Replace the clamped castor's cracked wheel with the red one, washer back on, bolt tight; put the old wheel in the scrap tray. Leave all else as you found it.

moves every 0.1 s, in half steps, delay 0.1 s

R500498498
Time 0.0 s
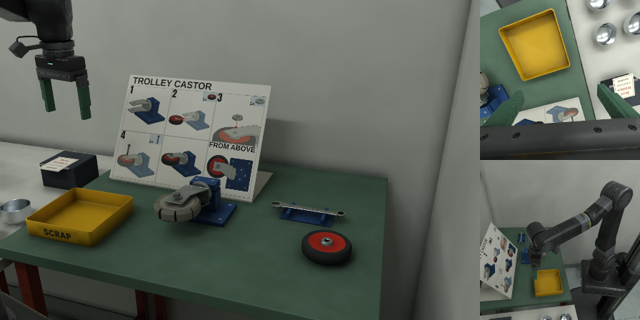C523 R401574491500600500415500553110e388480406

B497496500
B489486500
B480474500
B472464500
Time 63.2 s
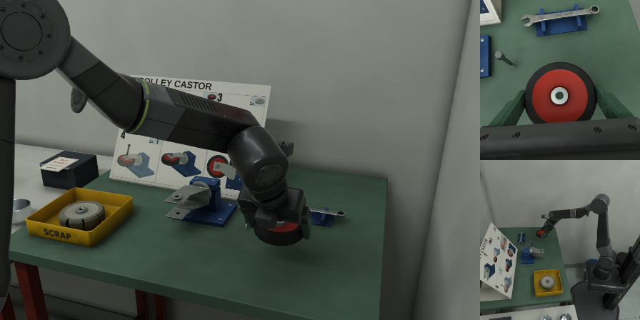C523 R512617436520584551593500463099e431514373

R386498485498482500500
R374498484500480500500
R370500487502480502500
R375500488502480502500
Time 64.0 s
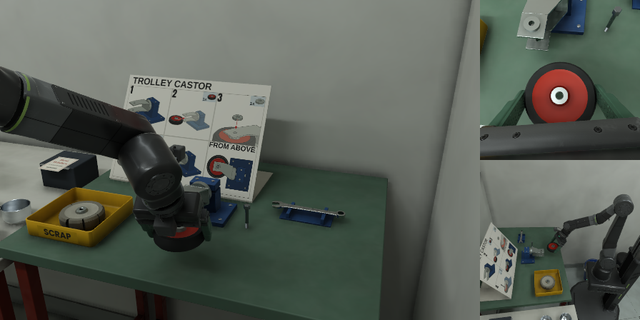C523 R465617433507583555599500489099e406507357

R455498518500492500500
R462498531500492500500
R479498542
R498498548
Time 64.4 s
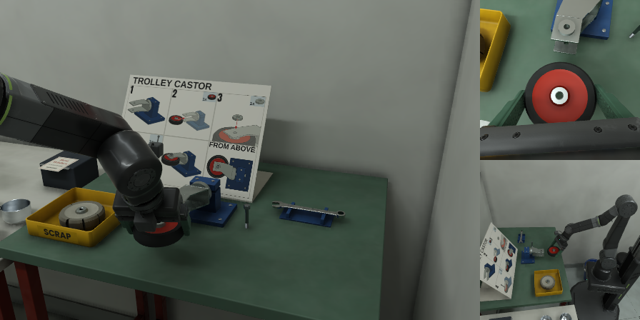C523 R457617439504583555600500494099e405507358

R510498549502498500500
R514498543
R508498525
hold
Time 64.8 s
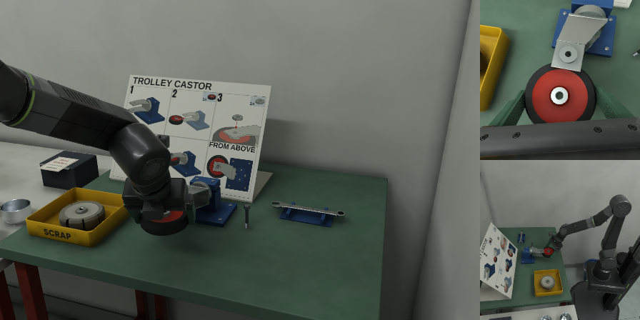C523 R460617448503583555600500495099e409508364

hold
hold
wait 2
R500500498
hold
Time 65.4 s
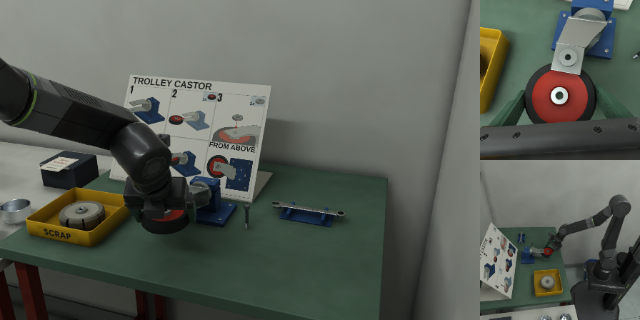C523 R460617448503583556600500495099e409508364

hold
hold
R505498510
R508498519
R510498523
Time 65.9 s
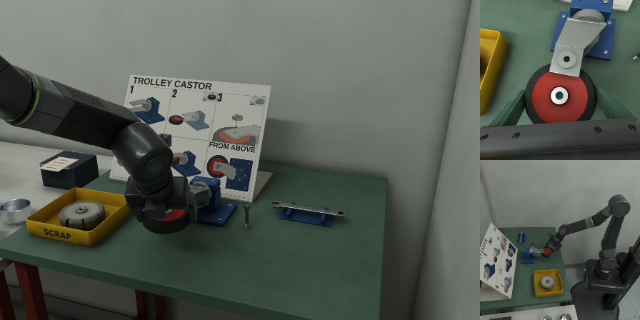C523 R461618450503583556600500495099e410508366

R508498523
R508498523
R508496523
R508498521
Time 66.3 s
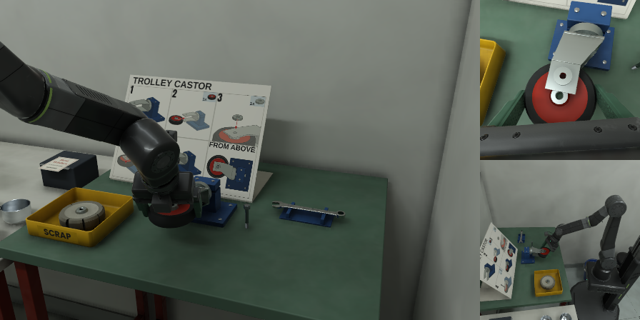C523 R463618456503583556600500495099e412509370

R508498519
R505498518
R503498516
hold
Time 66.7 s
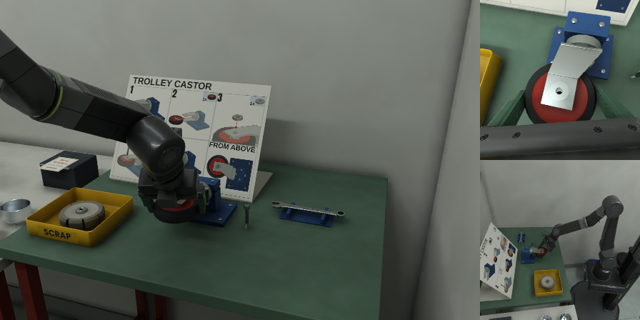C523 R464618460503583556600500495099e414510373

hold
R500498498
hold
R500498498500500500511
hold
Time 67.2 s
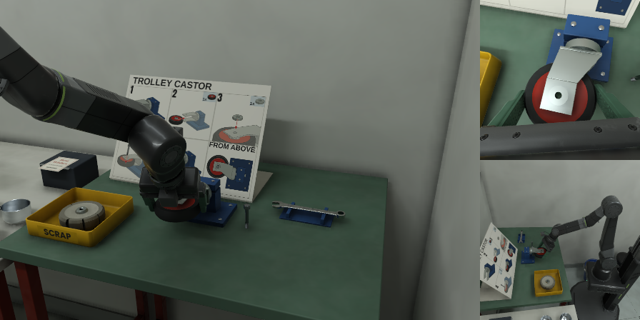C523 R464618460503583556600500495099e414510374

hold
hold
hold
hold
R499470486
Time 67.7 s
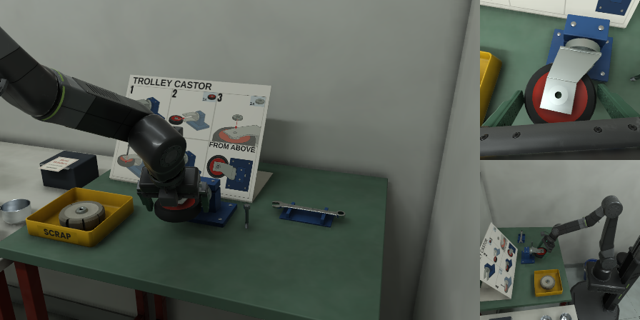C523 R464618460503583556600500495110e414510373

R498442472500500500497
R502438470498492494500
R510452479493480489488
R525470492486460477500
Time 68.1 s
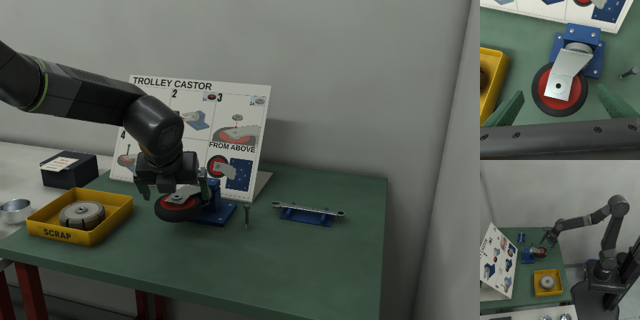C523 R465606455503584554600495502109e409508365

R536482501481442467478
R545492508479428462500
R549498512477420462490
R551502514475416464500
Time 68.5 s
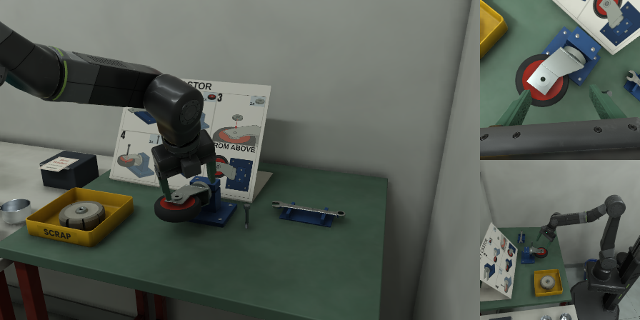C523 R475604456502591541581475553077e415510372

R549502514475414466489
R549502514477414470500
R549502514478412476489
R549500514476410480500
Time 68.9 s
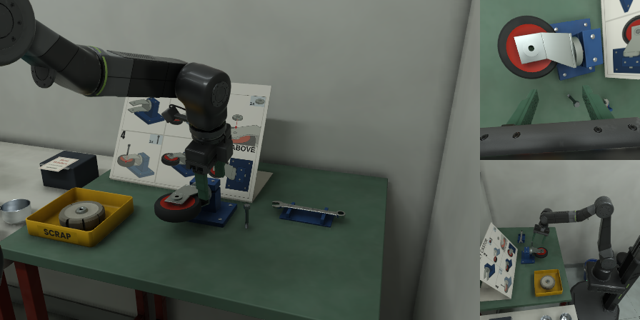C523 R486604459501597525524476594055e423515384

R549500514476410482489
R547502512479412486500
R545504510479414490494
R539512509481426494500
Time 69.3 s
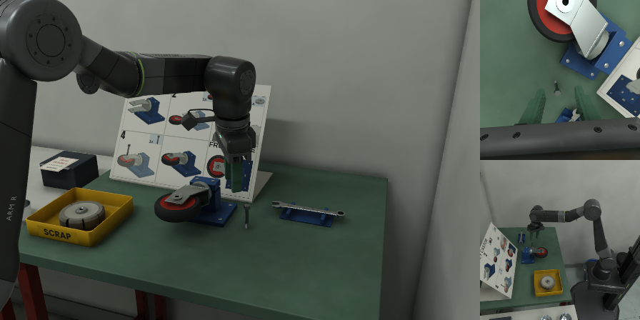C523 R497605462500600508458493590038e432522395

R531522507486442497500
R518534504492464499500
R508540501496480500500
R502526500498492500500
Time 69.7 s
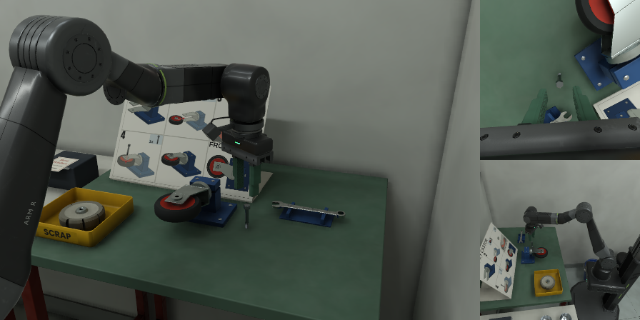C523 R501612464500600500432499573038e437527402

R500510500
hold
hold
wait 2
R498512498
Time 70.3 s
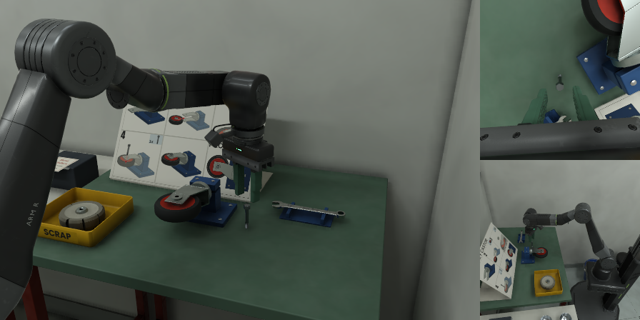C523 R502613464500600500432500573038e438528402

R498524498
R498528498
R498524498
R498514498
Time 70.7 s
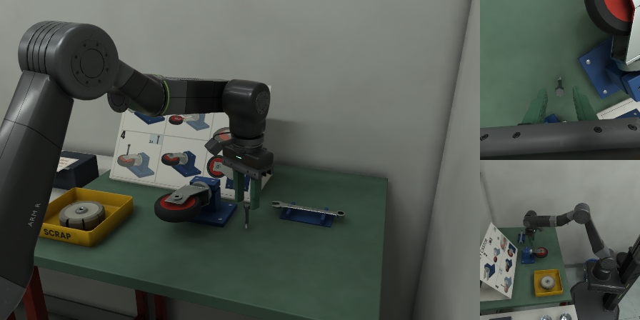C523 R501619464500600500432500573038e438529403

hold
hold
R500498498500498500462
hold
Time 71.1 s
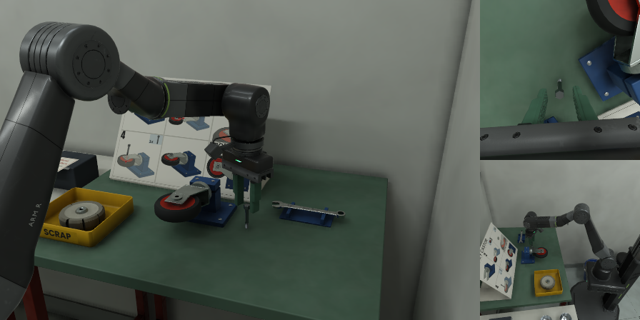C523 R501619464500600500431500573038e438529404

hold
hold
hold
hold
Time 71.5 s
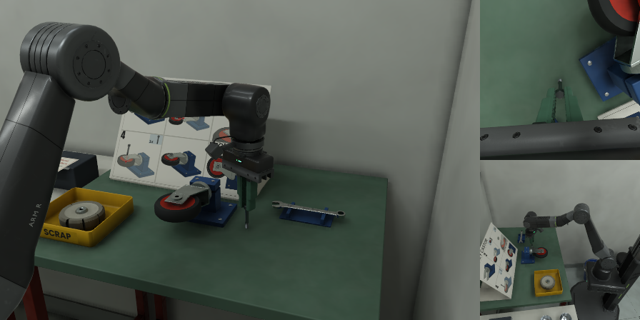C523 R502619464500600500431500573012e439529404

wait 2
R498462500
R498426500
R498410498
R498416498
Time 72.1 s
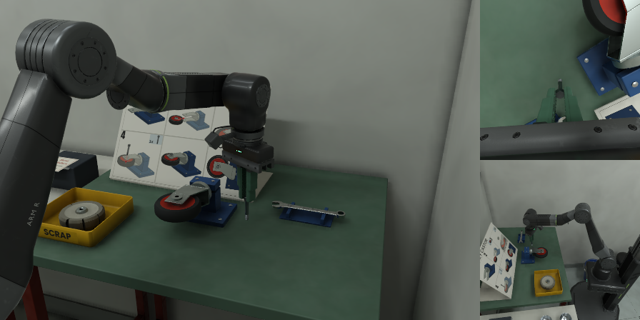C523 R501609464500600500431500573012e437527401

R494428499500492500500
R488442497500480500500
R475456494500460500500
R465468493500440500500
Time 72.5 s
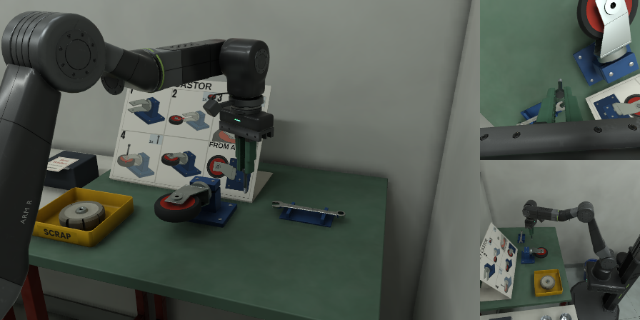C523 R500595464500600500424500564012e434524398

R455482494500422500500
R449492492500410500500
R447496492500406500500
R447498490500406500500
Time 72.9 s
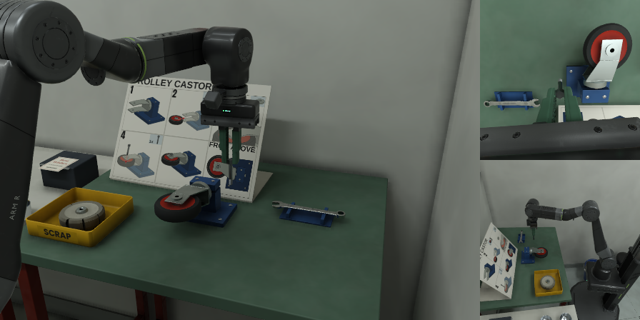C523 R490592462500600500400500509012e427520394

R447498490500408500500
R449498490500410500500
R449498492500410500500
R449498492500408500500
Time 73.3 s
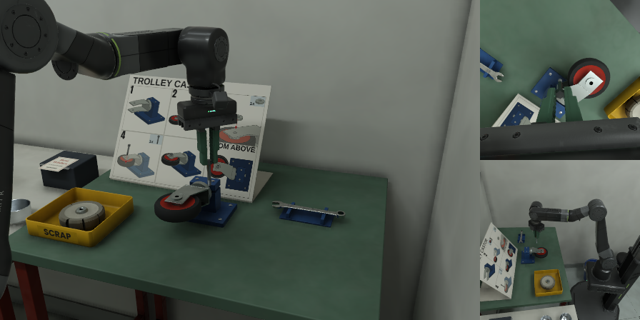C523 R479592461500600500418500443012e421516389

R449500492500408500500
R451500490500410500500
R457502492500422500500
R465504493500438500500
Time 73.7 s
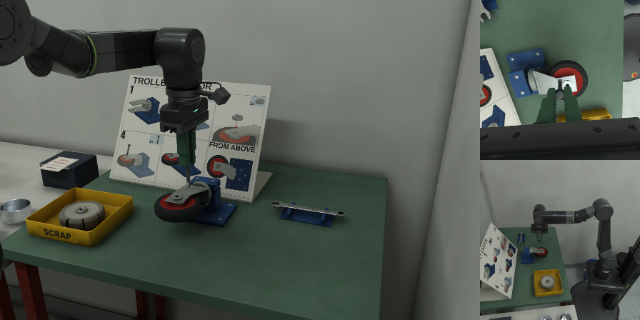C523 R468592459500600500472500404012e416513385

R478514496500460500500
R490520497500480500500
R496516498500492500500
hold
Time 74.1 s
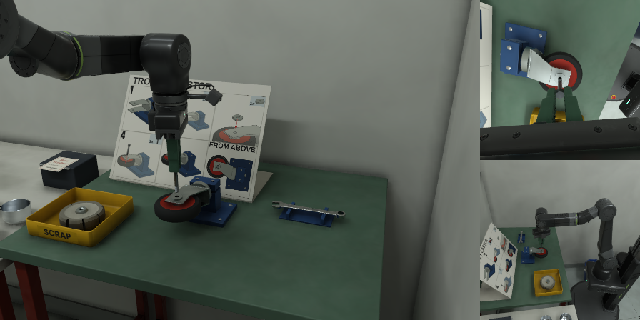C523 R464595459500600500498500400012e415513384

hold
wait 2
R500502496
R500508496
R500510498
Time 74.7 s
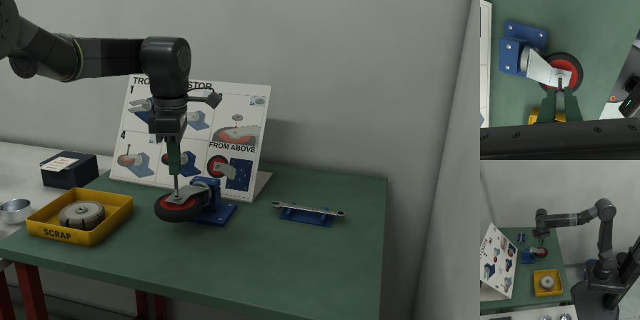C523 R464596459500600500498500400012e415513384

R500510498
R500512498
R500510498
R500506498
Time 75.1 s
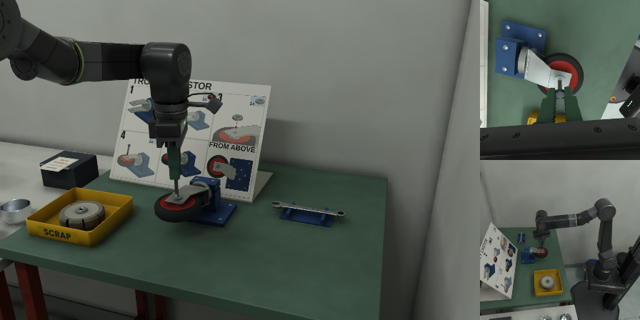C523 R464599459500600500498500400012e415513385

hold
hold
hold
R498512498
R498524498
